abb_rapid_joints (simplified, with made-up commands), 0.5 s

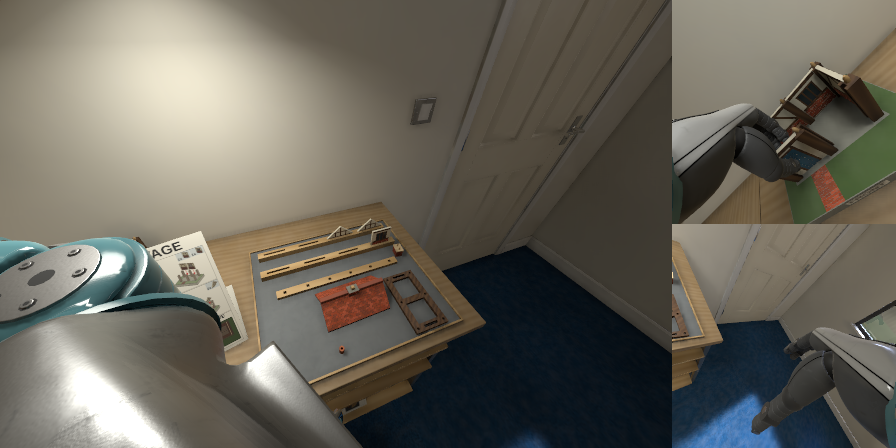R joints 76 52 -58 134 -123 100 -111, 429 -200 308, 0 0 -100, 100 0 0, 96, tips 15 -12 123, 21 106 124, 4 106 125. L joints 94 132 -133 58 133 -12 -33, -91 833 98, -10 14 -98, -40 -91 -9, 20, tips 15 -29 125, 22 -64 126, 3 -64 125. Torso joints 374. Base. Head 43 41. Camera 108 57 618, 55 51 -66, 68 -73 0
T_ROB_R: MoveAbsJ [76.3,52.4,-57.6,133.7,-122.6,99.8,-111.0], v10, fine, tool0;
T_ROB_R: g_MoveTo 96.0;
T_ROB_R: Set_thumb [15.0,-12.0,123.1];
T_ROB_R: Set_index [21.2,105.6,124.3];
T_ROB_R: Set_middle [4.0,106.3,125.3];
T_ROB_L: MoveAbsJ [94.4,131.6,-132.8,58.5,133.0,-12.3,-33.1], v10, fine, tool0;
T_ROB_L: g_MoveTo 20.5;
T_ROB_L: Set_thumb [15.1,-28.7,124.6];
T_ROB_L: Set_index [21.9,-64.0,125.7];
T_ROB_L: Set_middle [3.4,-64.3,125.3];
Set_torso [374.0];
Set_base [0.0,0.0,0.0];
Set_head [43.0,41.4];

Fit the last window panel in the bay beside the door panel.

T_ROB_R: MoveAbsJ [76.2,52.5,-57.6,133.8,-122.6,99.7,-111.0], v10, fine, tool0;
T_ROB_L: MoveAbsJ [90.9,131.9,-130.8,60.5,133.2,-12.3,-31.6], v30, fine, tool0;
T_ROB_L: g_MoveTo 22.6;
T_ROB_L: Set_thumb [15.2,-27.1,124.5];
T_ROB_L: Set_index [21.0,-65.5,125.7];
T_ROB_L: Set_middle [4.4,-65.2,125.3];
Set_base [-0.2,0.1,0.0];
Set_head [42.9,41.4];
